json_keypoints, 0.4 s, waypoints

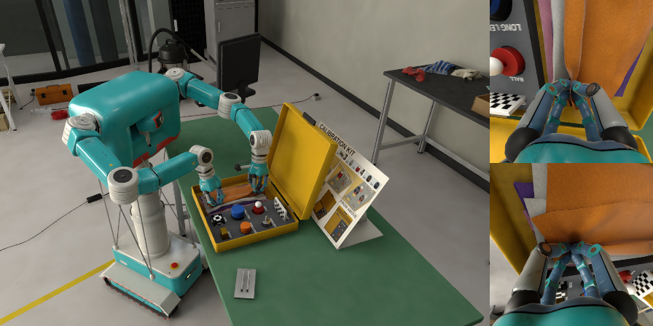R 497 -85 31, 22 6 -97, 97 10 23, 7, tips 0 -11 123, 8 0 122, 0 9 122, -9 0 122. L 605 42 47, 3 -18 -98, -100 -9 -1, 3, tips 0 7 124, 8 0 124, 0 -10 125, -7 0 124. Base. Camera 1143 -981 952, -42 72 -56, 87 50 -1
{"right": {"points": [470.4, -93.0, 147.7, 484.2, -86.7, 27.9, 510.2, -84.1, 34.0], "thumb": [0.0, -11.3, 122.8], "index": [7.8, 0.0, 122.1], "middle": [0.0, 9.0, 122.1], "ring": [-9.2, 0.0, 122.2]}, "left": {"points": [602.1, 62.5, 165.6, 594.0, 40.4, 47.4, 616.9, 42.6, 47.6], "thumb": [0.0, 6.6, 123.9], "index": [8.0, 0.0, 124.5], "middle": [0.0, -9.9, 124.8], "ring": [-7.2, 0.0, 123.7]}, "base": [0.0, 0.0, 0.000]}

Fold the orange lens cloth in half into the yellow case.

{"right": {"points": [469.6, -88.2, 149.9, 475.2, -82.6, 28.2, 517.7, -78.4, 38.2], "thumb": [0.0, -18.6, 123.3], "index": [18.3, 0.0, 123.2], "middle": [0.0, 18.7, 123.2], "ring": [-18.4, 0.0, 123.4]}, "left": {"points": [603.4, 62.3, 166.2, 595.5, 41.0, 47.9, 615.4, 42.9, 48.0], "thumb": [0.0, -12.6, 111.4], "index": [-19.7, 0.0, 104.7], "middle": [0.0, 18.6, 105.1], "ring": [18.5, 0.0, 105.3]}, "base": [0.0, 0.0, 0.001]}
